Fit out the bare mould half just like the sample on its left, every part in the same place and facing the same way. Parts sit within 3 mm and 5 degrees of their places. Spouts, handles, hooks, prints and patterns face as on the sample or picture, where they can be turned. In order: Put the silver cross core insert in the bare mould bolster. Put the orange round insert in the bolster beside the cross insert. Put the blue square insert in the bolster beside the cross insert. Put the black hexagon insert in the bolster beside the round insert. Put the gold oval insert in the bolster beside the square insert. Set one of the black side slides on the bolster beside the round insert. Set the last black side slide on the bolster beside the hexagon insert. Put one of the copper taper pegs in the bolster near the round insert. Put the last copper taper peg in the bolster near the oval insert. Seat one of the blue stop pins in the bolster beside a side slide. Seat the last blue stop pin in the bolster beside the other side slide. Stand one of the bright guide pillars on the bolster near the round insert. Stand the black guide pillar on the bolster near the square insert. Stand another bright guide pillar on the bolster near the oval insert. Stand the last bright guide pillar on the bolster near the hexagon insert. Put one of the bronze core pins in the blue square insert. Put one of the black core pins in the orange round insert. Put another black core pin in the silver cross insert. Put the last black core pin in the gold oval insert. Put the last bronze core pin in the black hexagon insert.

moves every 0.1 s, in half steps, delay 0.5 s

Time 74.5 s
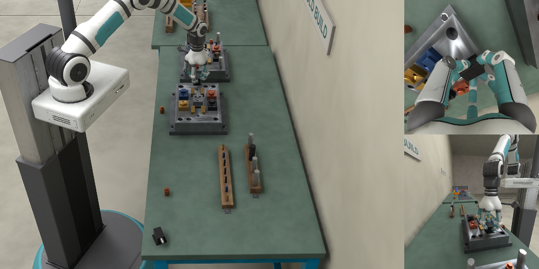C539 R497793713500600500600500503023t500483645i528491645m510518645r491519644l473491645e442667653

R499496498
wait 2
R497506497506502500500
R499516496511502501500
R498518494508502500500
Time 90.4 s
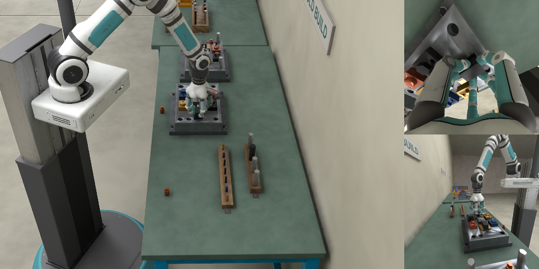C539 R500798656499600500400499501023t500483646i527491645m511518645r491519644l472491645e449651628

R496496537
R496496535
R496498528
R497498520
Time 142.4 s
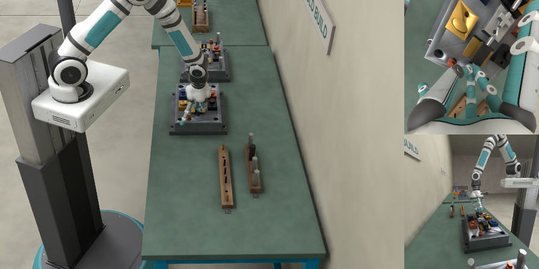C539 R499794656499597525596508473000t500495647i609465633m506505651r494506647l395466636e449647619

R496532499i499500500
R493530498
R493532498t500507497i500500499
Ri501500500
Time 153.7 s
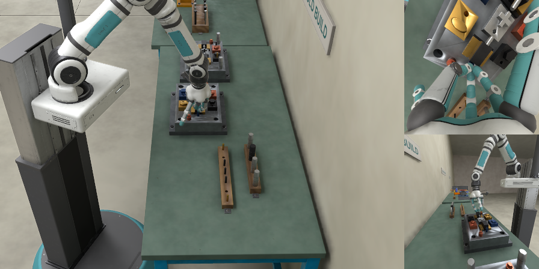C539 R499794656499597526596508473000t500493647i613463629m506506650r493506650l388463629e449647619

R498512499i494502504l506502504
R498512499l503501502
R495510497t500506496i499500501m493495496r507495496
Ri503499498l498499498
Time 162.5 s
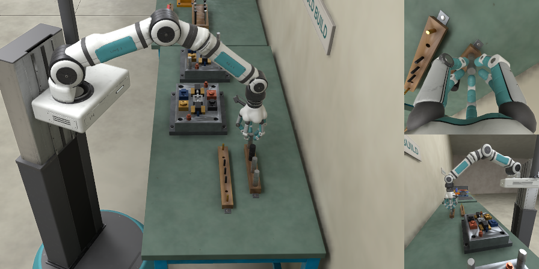C539 R553800619500600500597500477027t500479647i520494647m513518647r487518647l479493647e472677607

Rt500511493i481506488m489486489r510486490l517505489
Rt500519487i472509479m483478480r516478481l527508479
Rt500520486i470510477m482476478r517476479l529509477
Rm483477479
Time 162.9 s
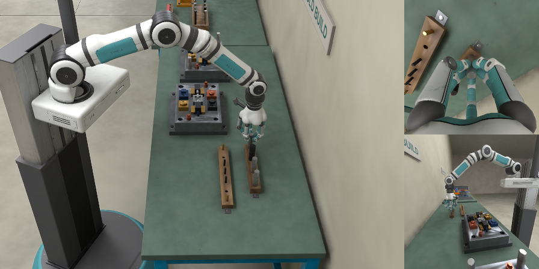C539 R553801619500600500597500477018t500484647i515495648m510514648r490514647l484495648e472678607

Rr516477480l528508479
Rt500519488
hold
hold
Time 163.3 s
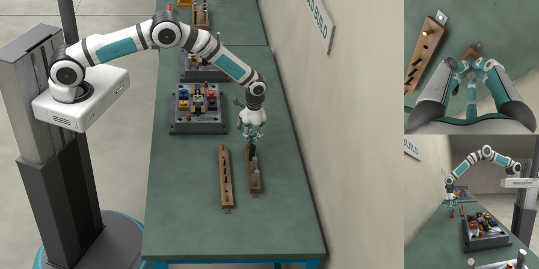C539 R553801619500600500597500477014t500485646i514496647m509512647r491513646l485496647e472678607

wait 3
R498482499
R498466499
R496442501
R492422509
R488412529
R477416550
R469436574
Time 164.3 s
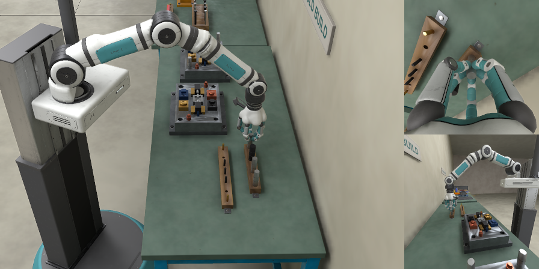C539 R553799619500600500597500477014t500485646i514496647m509512646r491513646l485496647e471676607

R463458588
R460478597
R458490600
R458496600
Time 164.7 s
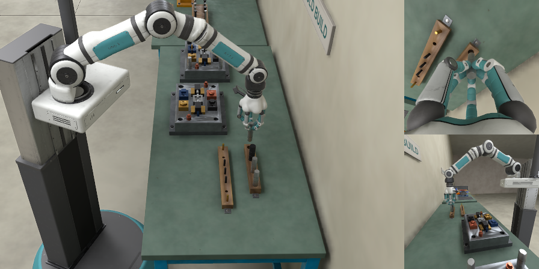C539 R552784623500600500597500477014t500485646i514496647m509512646r491512646l485496647e465664609

R458498600
R458496600
R458496600
R459496602
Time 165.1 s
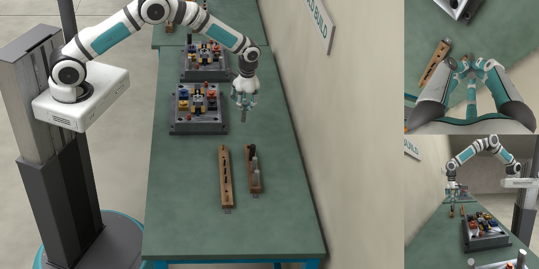C539 R544776643500600500597500477014t500485646i514496647m509512646r491512646l485496647e460660618

R459498602
R458496600i471509478m484476480
R458496598
R458496600
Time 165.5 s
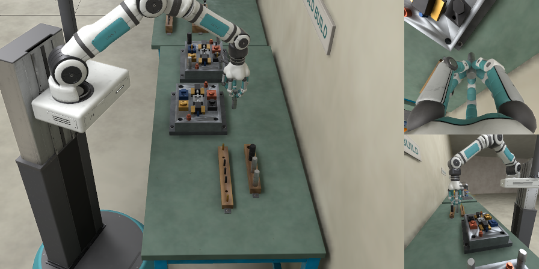C539 R536776665500600500597500477014t500485646i514496647m509512646r491512646l485496647e456660628

R458496600
R459500595
R463506586
R475518557
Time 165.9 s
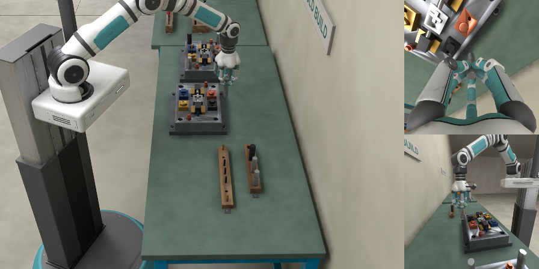C539 R527776687500600500597500477014t500485646i514495647m509512646r491512646l485496647e453664639

R487526527
R495516506
hold
R497496497l529507479
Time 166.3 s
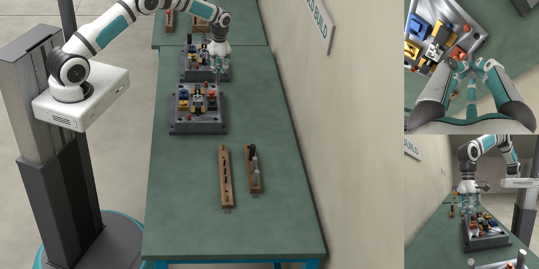C539 R519777708500600500597500477014t500485646i514495647m509512646r491512646l485496647e449671649

hold
hold
hold
hold
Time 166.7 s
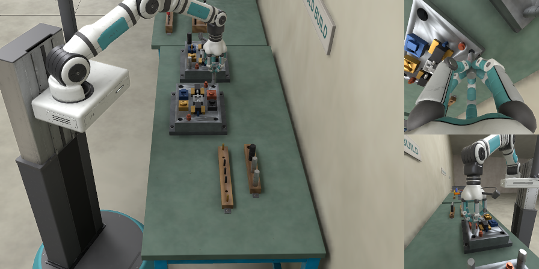C539 R517781715500600500597500477014t500485646i514495647m509512646r491512646l485496647e449674651

R498498499
hold
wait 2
R498502499
R498508499
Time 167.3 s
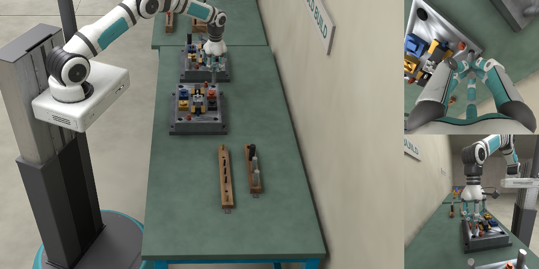C539 R517782714500600500597500477014t500485646i514495647m509512646r491512646l485495647e449674651

R498512499
R498512499
R495510497
R498508499
R498508499
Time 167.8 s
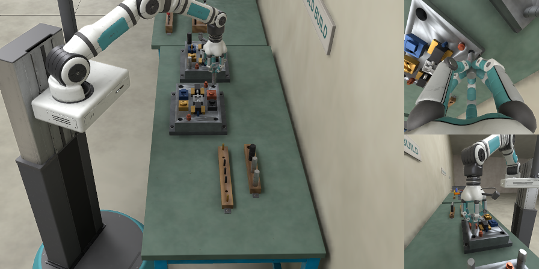C539 R517783714500600500597500477014t500485646i514495647m509512646r491512646l485495647e449675651

R498508499
hold
hold
R494512495t500522485i467511473m481473475r517474477l533508474
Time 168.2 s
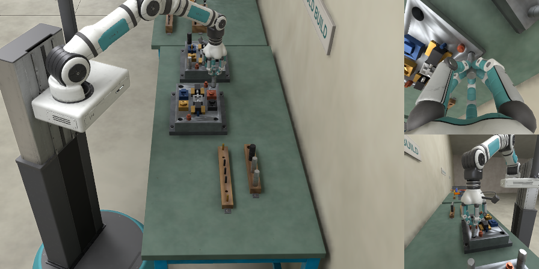C539 R517786714500600500597500477014t500485646i514495647m509512646r491512646l485495647e450677652

R494522495t500527480i462513464m478469467r521470469l538510466
R494528493i461513463m478468466r521469468l539510465
R494534493500500500500t500527480
R494536495i461512464
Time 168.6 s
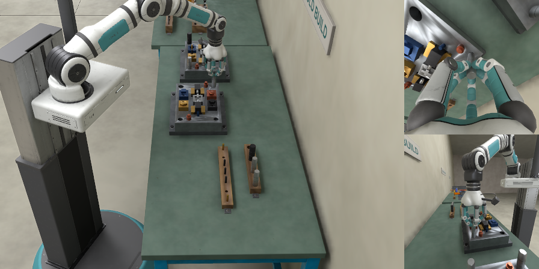C539 R517787715500600500597500477014t500485646i514495647m509512646r491512646l485495647e450677652

R494536495
R494536495
R494536495
R494530493t500528479m477469466r523469467l538512465
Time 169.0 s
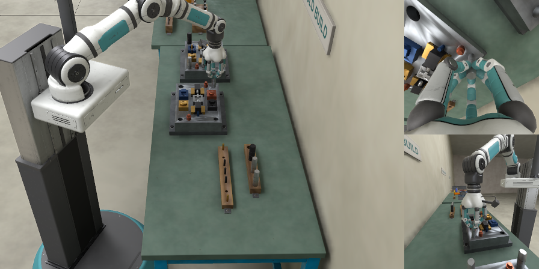C539 R516791714500600501597500477013t500485646i513496646m509511646r491512646l486495646e451679652

R494530493
hold
hold
R496514495t500515491i478507485m487482486r513482486l522507486
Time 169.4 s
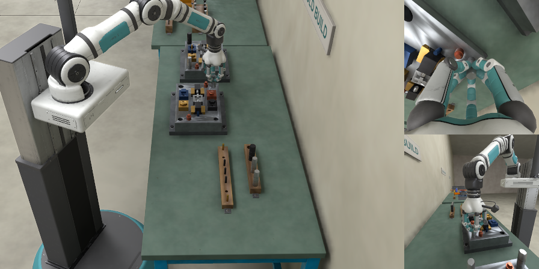C539 R517794714501600501597500477013t500486645i513496646m509511646r491512645l486495646e451682653

R497502497t500500501i499500500m500499500r500499500l501500500
R498500499t500499500i500499500m500500499r500499500l500499500
R497500497m500500499r500500499
Rt500500499i500500499m500500499l501500499
R497496497t500500499i500500499r500500499l500500499
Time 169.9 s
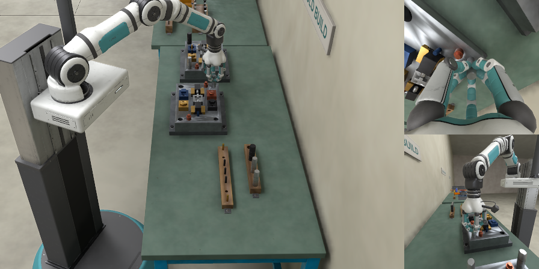C539 R517794715501600501597500477013t500486645i513496646m509512646r491512645l486496646e451682653

R497482497t500496499i504499499m503504500r498504500l496499499
R498464494t500490500i511497499m506508500r495508500l491497499
R503448476t500487500i514496499m508511500r493510500l489496500
R513444450t500492501i510497501m505508501r495507501
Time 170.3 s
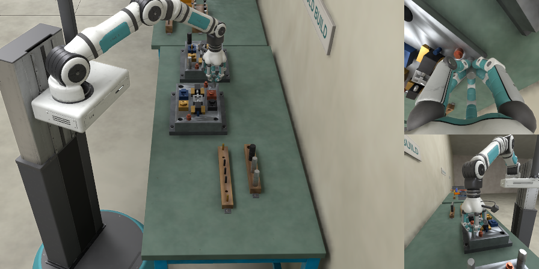C539 R517794715500600500597500477018t500483646i515495647m510513646r490514646l483495647e451682653

R522460425i504498501m503504501
R529482406
R530496397
R532498397r499500500
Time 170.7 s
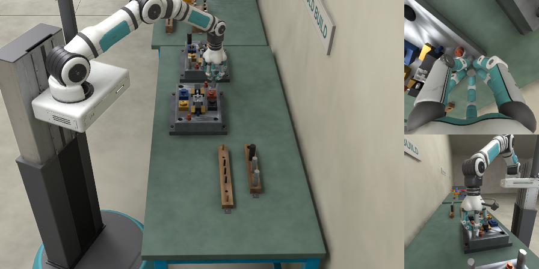C539 R517789714500600500597500477030t500476646i522493646m513518646r487519646l478493646e450676651

R530498397
R530498397
R530498397
R531496399
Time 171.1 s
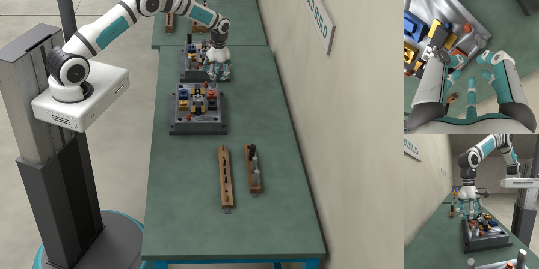C539 R522783697500600501597500477043t500470646i528490647m517524647r483524646l472491646e453667642

R529498400
R530498397
R530498397
R530498397
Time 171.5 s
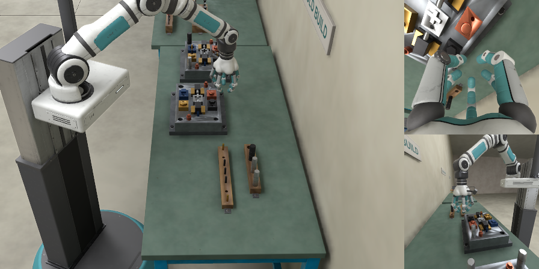C539 R530783675500600501597500477043t500470647i528490647m517524647r482524646l472491646e456662631

R529498400
R531498399
R530498397
R530498397
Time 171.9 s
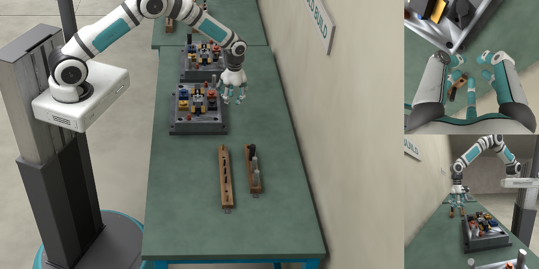C539 R537783652500600501597500477043t500470647i528490647m517524647r482524646l472491646e460660621

R531496399
R529500402
R526518411
R520536425
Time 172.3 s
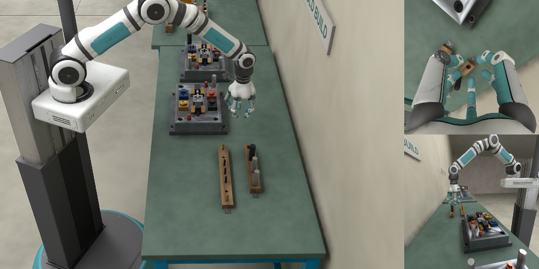C539 R544783631500600501597500477043t500470647i528490647m517524647r482524646l472490646e463661610

R512542455
R503538480
R499522496
hold
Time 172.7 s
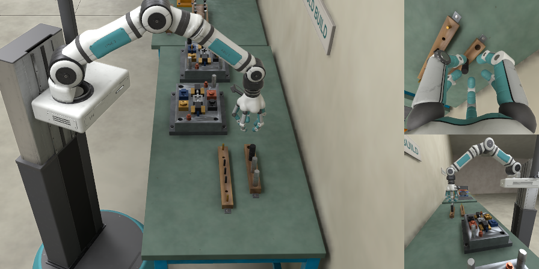C539 R551783609500600501597500477043t500470647i528490647m517524647r482524646l472490646e467665600

hold
hold
R496512499t500502500i498501500m499498500r501499500l501501500
R496528499t500505500i495502500m497496500r503496500l504502500
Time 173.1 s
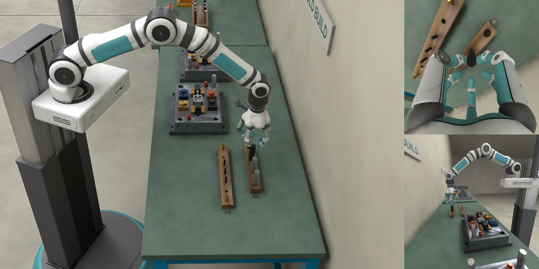C539 R554792601500600501597501477043t500470647i528490647m517524647r482524646l472490646e470671598

R498534501m497496500
R498530501t500505500i495502500m497496500r503496500l504501500
R498520499499498498500t500505500i495502500m497496500r503496500l504501500
R496512499t500505500i495502500m497496500r503496500l504501500
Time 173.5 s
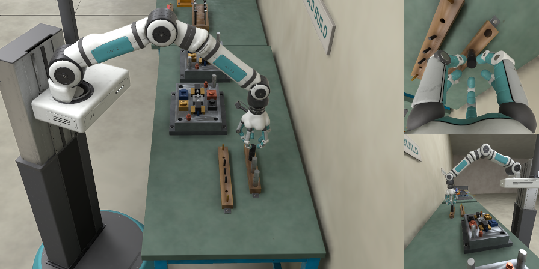C539 R554793601500600500597500477043t500471647i528491647m517524647r483524646l472491646e470672598

R498504499500500500500t500505500i495502500m497496500r503496500l504501500
R498500499t500505500i495502500m497495500r503496500l504501500
Rt500505500i494502500m496495500r503496500l505501500
Rt500499500i499500499m499499499r501499500l505502500
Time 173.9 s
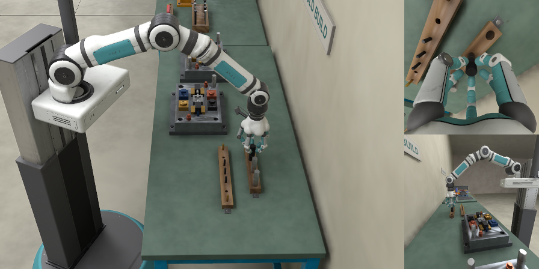C539 R554800601500600500598500478030t500477647i522493647m514519647r486519647l476492646e472676598

Rl505502500
Rt500507497i491503496m495492496r505493496l506502497
Rt500515493i480506489m488483489r512485489l515505490
Rt500518491i475508486m485479486r514481486l520507486
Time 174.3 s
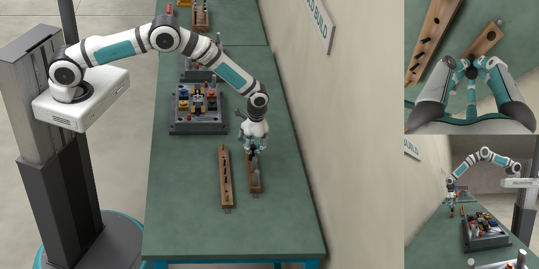C539 R554801601500600500598500478021t500482647i518494648m511515648r488515647l481494647e472677598

hold
Ri477507486
R498496499
R498484499m486480485
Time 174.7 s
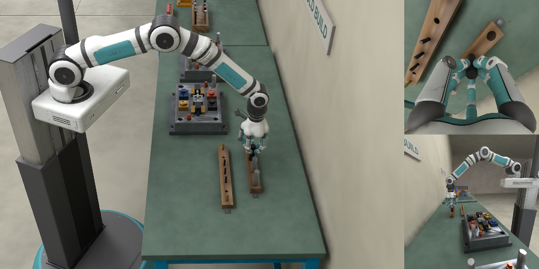C539 R554801601500600500598500478019t500483647i517495647m511514647r489514647l483494647e472677598

R498468499
R496440501t500518490i475508483m484478483r516480484l522507486
R493416504t500520488i472509480m483476480r518478482l524508483
R484400517t500522486i470510478m481474477r519476479l526509481
R474402533
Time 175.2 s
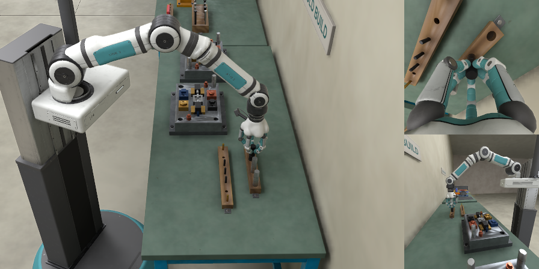C539 R554801601500600500598500478018t500483647i516495647m510514647r489514647l484495646e472676598

R462418555
R450438571
R441464584
R437482589
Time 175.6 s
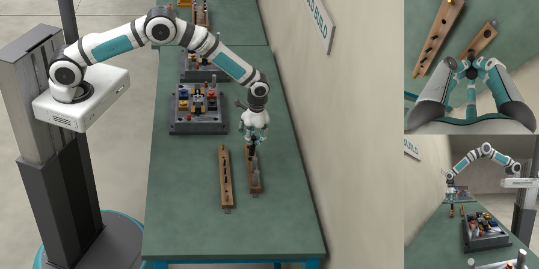C539 R553785602500600500598500478018t500484647i516495647m510514647r489514646l484495646e467665598

R435492592
R435494590
R435496590
R435496590
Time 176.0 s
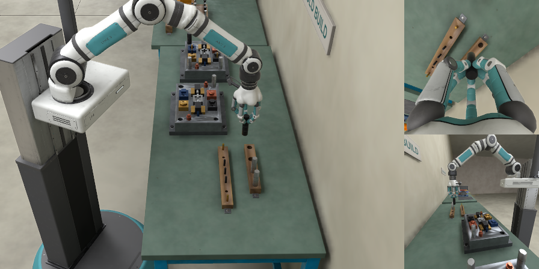C539 R543772617500600500598500478018t500484647i516495647m510514647r489514646l484495646e458653605

R435496592m482473477l525510482
R435496592
R437496591
R435496590
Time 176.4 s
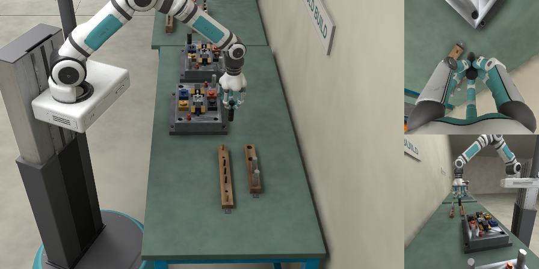C539 R529771637500600500598500478018t500484647i516495647m510514647r489514646l484495646e451647614

R435496590
R435496590
R435496592
R435496592t499521487i469509478m481473477l525509483
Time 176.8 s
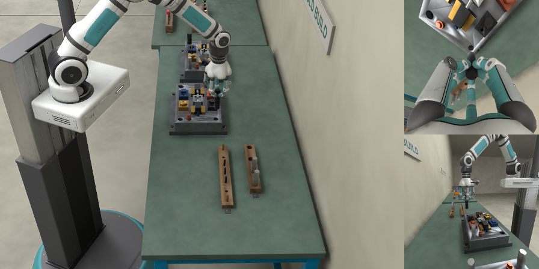C539 R516772658500600500598500478018t500484647i516495647m510514647r489514646l484495646e445644623

R435496590
R437496589
R437496589
R437498589
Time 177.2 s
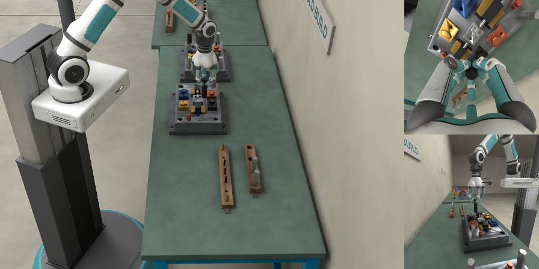C539 R502771678500600500598500478018t500484647i516495647m510514647r489514646l484495646e438643631

R443516581
R451534568t499522486i470510477r520477480l524510483
R470544540
R487538514
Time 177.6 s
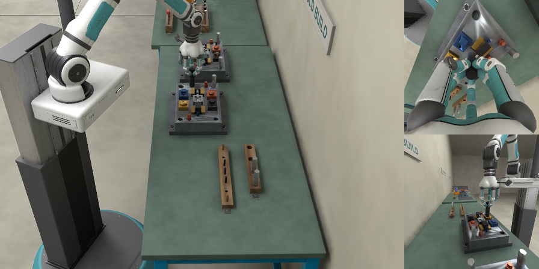C539 R489771698500600500598500478018t500484647i515495647m510514647r489514646l484495646e433645640

R498520501
R499504496t499521486
Rt499521486
Rt499521487
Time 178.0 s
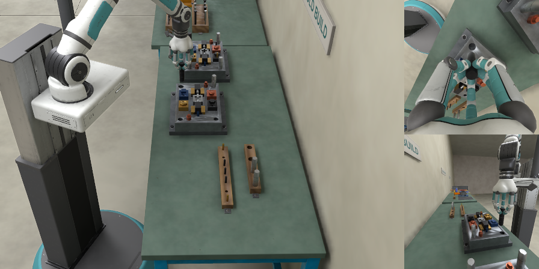C539 R479778713500600499598500478018t500484647i516495647m510514647r489514647l484495646e430651649

Rt499521487i469509477r520477480
R499502498501500498500t499521487m481473476
R498508499t499521487l524509484
R498512499502500499500t499521487
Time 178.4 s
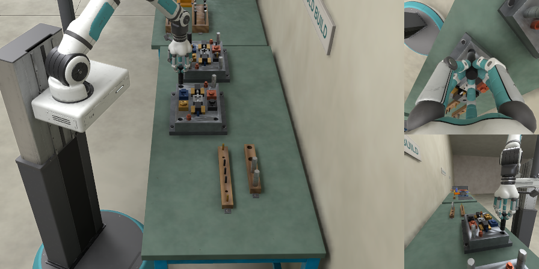C539 R478781713500600500598500478018t500484646i515495647m510514647r489514647l484495646e431652651

R498512499502500499500t499521487
R499512498t498521487
R499510498t498521487
R499508498t498521487
R498506499t498521487l523509484
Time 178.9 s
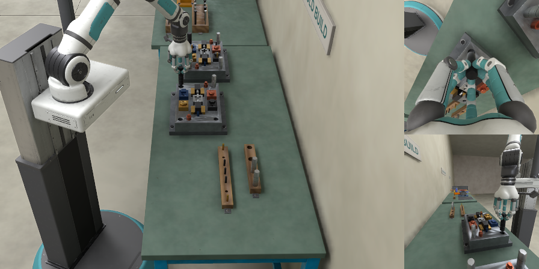C539 R478783713501600501598499478018t500484646i515495647m510514647r489514647l484495646e431653651

Rt498521486
R497502497t498521486i469510476
Rt498521487
Rt498521487
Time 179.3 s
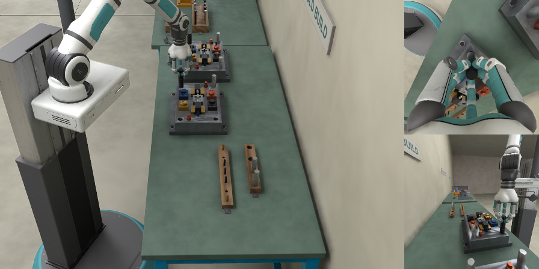C539 R478786713501600501598499478018t500484646i515495647m510514647r489514647l484495646e432655652

R499502498t498524484i465511472m478469471r523473475l527511480
R499508496t498529479i461512464m475465463r526469467l533513473
R496516495t498529478i460513462m475465461r526468466l534513472
R496524495t498529478
R496528495t498529479
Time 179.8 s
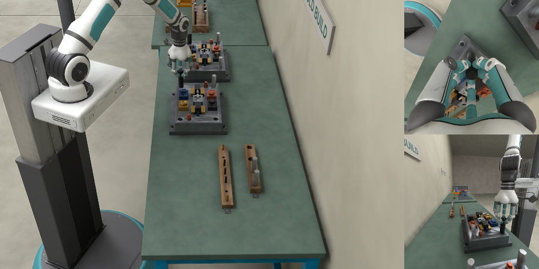C539 R478787713501600501598499478018t500484646i515495647m510514647r489514647l484495646e432655652

R497530497t498529479i460512463
R497528497t498529479
R497530497t498529479
R496528495t498529479r527469466
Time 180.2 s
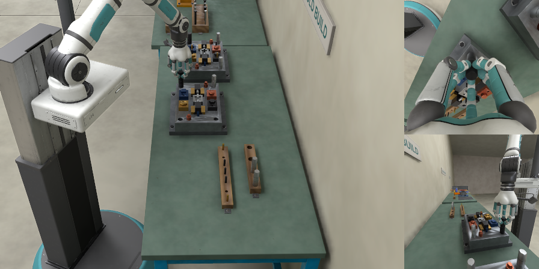C539 R478789713501600502598499478017t500485646i515496646m509514647r489514646l484495646e433656653

R496520495t498529479
Ri461512465m476465465r525467466l537511468
hold
hold
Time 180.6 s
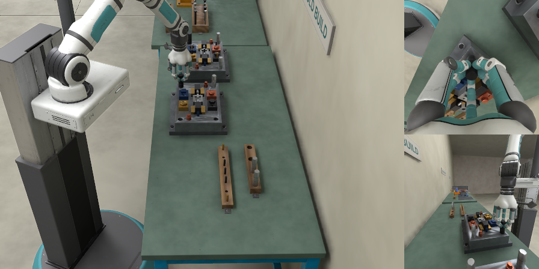C539 R478794713501600502598499478017t500485646i515496646m509514647r489514646l484495646e434659654

R497510497t500516491i477507486m486480486r515481486l521507487
R498500499t500501500i499500500m499500500r501500500l500501500
R498498499t500499500i500500499m500500499r500501500l499500500
Ri500500499m500500499
Rt500500499i500500499r500500499l500500499
R499496496t500499499m500500499
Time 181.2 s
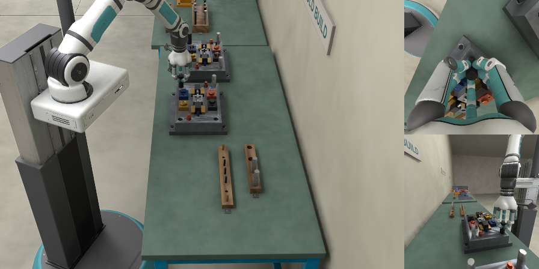C539 R478794713502600502598499478017t500485646i515496646m509514647r489514646l484495646e434659654

R499480498t500495499i504498499m503503499r498503499l496499499
R500462494t500490500i509496499m506506499r496507499l491497500
R511448474i510496500m506506500r496507500
R527446448t500495501i506498501m503504501r498504501l495498501
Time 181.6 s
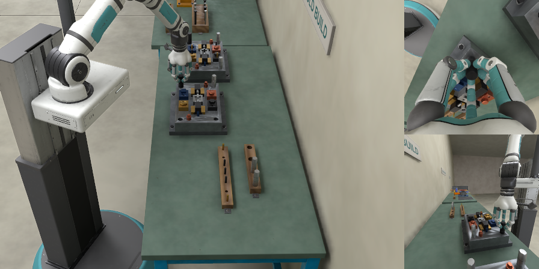C539 R478794713501600501598499478022t500482646i517495647m511517647r487516647l482495646e434659654

R543462425l499499501
R553484410
R557498402
R557500402
